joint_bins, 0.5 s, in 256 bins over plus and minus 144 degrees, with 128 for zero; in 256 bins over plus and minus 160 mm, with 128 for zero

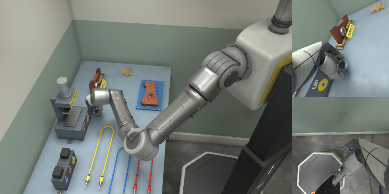R joints -41 48 -39 105 14 -32 114, 82 -329 633, -5 72 -69, 26 -66 -70, 104, tips 9 -10 133, 25 112 135, 6 113 135, -11 113 131. L joints -1 54 -12 99 39 -49 22, 544 539 845, 0 0 -100, -100 -4 0, 37, tips 14 -24 134, 25 -77 135, 6 -78 135, -11 -72 131. Torso joints 826. Base. Camera -371 835 1904, 58 -38 -72, -55 -83 0

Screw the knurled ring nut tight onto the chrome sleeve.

128 128 128 128 128 128 128 255 128 128 128 128 128 128 128 128 128 128 128 128 127 123 128 142 114 112 145 54 129 125 127 128 128 128 128 128 128 128 128 128 128 128 128 128
